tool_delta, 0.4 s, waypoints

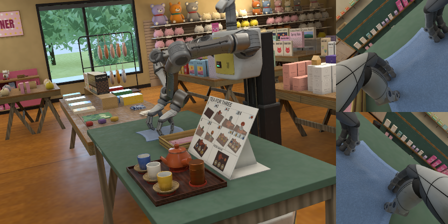R -137 573 2197, -1 100 -1, -90 -1 -44, 34, tips 14 26 134, 25 75 135, 7 76 136, -11 77 131. L -73 575 2027, -1 100 -1, 96 1 27, 35, tips 14 -25 134, 25 -76 135, 6 -76 135, -11 -76 131. Base. Camera 593, -2 21 98, 99 11 0

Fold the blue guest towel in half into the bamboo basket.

R500500502500500500499t500499500i500500500m500501499r500500500 L500500502500500500474t501482496i499511498m500504499r500506500 B500500500
